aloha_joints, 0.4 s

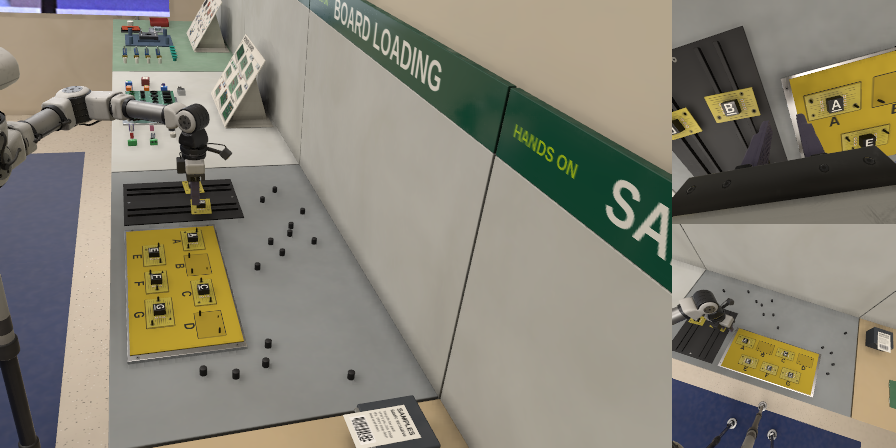R joints -21 94 84 106 85 95 -41, 651 -262 942, 0 0 -100, -71 -71 0, 35. Torso joints 625. Base. Camera -517 -1285 1729, 78 39 -48, 49 -87 9
[-0.359, 1.636, 1.465, 1.847, 1.480, 1.653, -0.708, 0.32, 0.625, 0.000, 0.000, 0.000]

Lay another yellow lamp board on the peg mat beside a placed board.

[-0.434, 1.630, 1.475, 1.709, 1.497, 1.656, -0.470, 0.32, 0.625, 0.000, 0.000, 0.000]
